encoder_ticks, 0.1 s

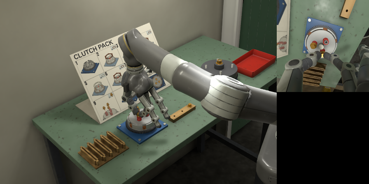R joints -62 60 -91 91 25 110 124, 610 117 97, 0 1 -100, -99 16 0, 4, tips 0 -16 175, 30 105 171, 0 11 176, -30 107 170. Torso joints 623. Base. Camera 55 1055 897, 42 -72 -55, -88 -46 -7
1340,2733,1012,3086,2329,3305,3459,4,0,-16,175,30,105,171,0,11,176,-30,107,170,623,0,0,2048

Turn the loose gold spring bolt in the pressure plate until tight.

1341,2799,951,3088,2351,3381,3663,0,0,7,163,30,100,174,0,-20,160,-30,99,174,623,0,0,2048
